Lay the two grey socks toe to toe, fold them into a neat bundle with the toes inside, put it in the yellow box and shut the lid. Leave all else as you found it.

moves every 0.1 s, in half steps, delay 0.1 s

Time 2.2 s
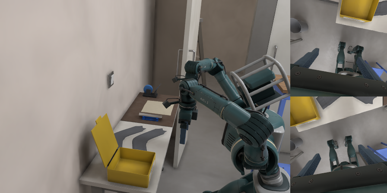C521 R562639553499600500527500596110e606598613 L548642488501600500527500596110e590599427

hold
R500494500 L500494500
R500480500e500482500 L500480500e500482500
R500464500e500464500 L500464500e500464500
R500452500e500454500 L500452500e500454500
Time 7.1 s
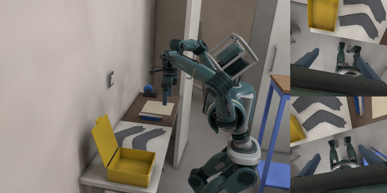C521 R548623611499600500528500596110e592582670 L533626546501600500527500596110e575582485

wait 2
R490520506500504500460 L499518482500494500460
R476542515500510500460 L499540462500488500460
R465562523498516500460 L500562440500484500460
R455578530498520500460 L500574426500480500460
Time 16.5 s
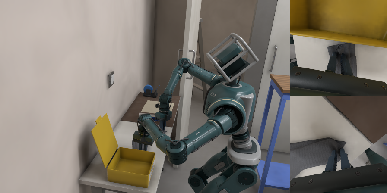C521 R537713628497600497575504566016e574616681 L506713557496600501404496529018e542662489

R514496512e513510522 L508494498
R510488510e513500516 L506480498
R506478504 L504464498500504500500
R502472502 L502448500500518500500
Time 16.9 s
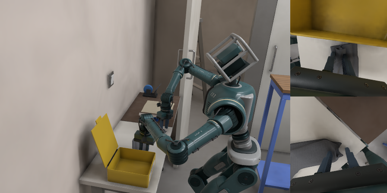C521 R540711630497600497575504566038e576617685 L507712556496600501405496530021e542662488

R500476500 L500438500498534500500e490468500
R500486500 L498432502498544498500
L496436502498548498500
L496444502498544498500
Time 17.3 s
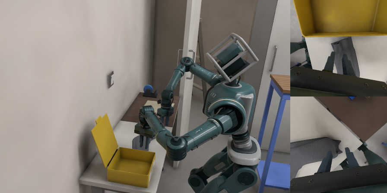C521 R540707630497600497575504565038e578615686 L507699556497600501413497549021e540656488

L498456500498536498500
L498474500500522500500
L500490500
hold
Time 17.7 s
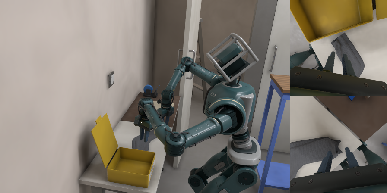C521 R540707630497600497575504565038e578615686 L507690556498600501429498570021e539652489

L500500500
R500502498
R494512492498502500500
R487524484498504502500
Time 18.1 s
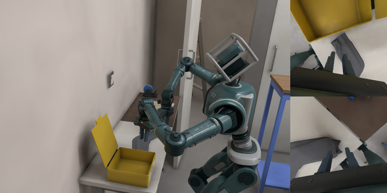C521 R540707630497600497576504565038e578615686 L507690556498600501429497570021e539652489

R485532484498504504500
R490532486
R496526494498502502500
R498518498
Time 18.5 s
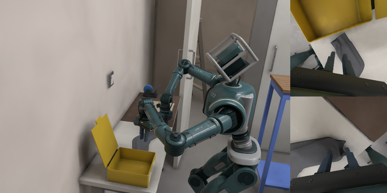C521 R537713627495600496577506564038e574618684 L507690556498600501429497570021e539652489

hold
hold
hold
R496506498500500500462
R492506494
